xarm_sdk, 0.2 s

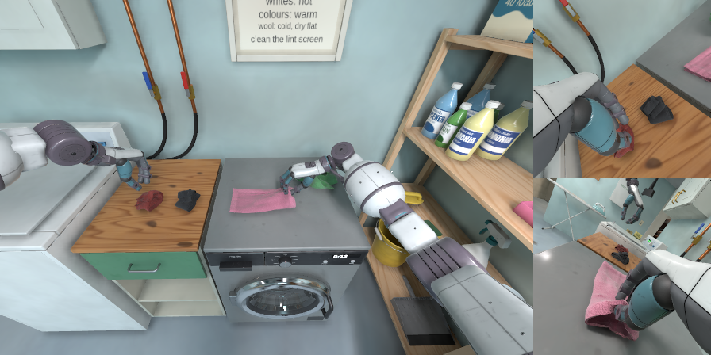R 786 -99 916, 0 38 -92, 1 92 38, 4, tips 22 49 151, 29 73 153, 6 74 153. L 692 430 1047, 1 0 -100, -99 17 -1, 14, tips 21 -41 153, 29 -76 155, 6 -76 155. Base. Head 0 40. Camera 161 -1 1516, 76 0 -64, 0 -100 0
right.set_servo_cartesian([785.8, -98.8, 916.2, 157.4, -0.3, 179.8])
right.set_gripper_position(30)
right.move_thumb(22.3, 49.1, 151.2)
right.move_index(29.4, 73.4, 153.2)
right.move_middle(6.0, 74.2, 153.1)
left.set_servo_cartesian([691.8, 430.1, 1047.0, -179.7, -0.1, -99.9])
left.set_gripper_position(103)
left.move_thumb(21.2, -40.9, 153.1)
left.move_index(29.4, -75.6, 154.9)
left.move_middle(6.0, -75.7, 154.8)
base.move(0.0, 0.0, 0.0)
head.move(0.0, 40.1)

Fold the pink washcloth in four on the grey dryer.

right.set_servo_cartesian([785.8, -94.6, 932.6, 163.4, -0.2, 179.8])
right.set_gripper_position(50)
right.move_thumb(22.3, 46.7, 151.7)
right.move_index(29.2, 74.2, 154.0)
right.move_middle(6.0, 74.1, 154.1)
left.set_servo_cartesian([691.8, 430.5, 1046.8, -179.7, -0.1, -99.9])
left.set_gripper_position(102)
left.move_thumb(21.2, -41.0, 153.1)
left.move_index(29.5, -75.6, 154.4)
left.move_middle(6.0, -75.9, 155.0)
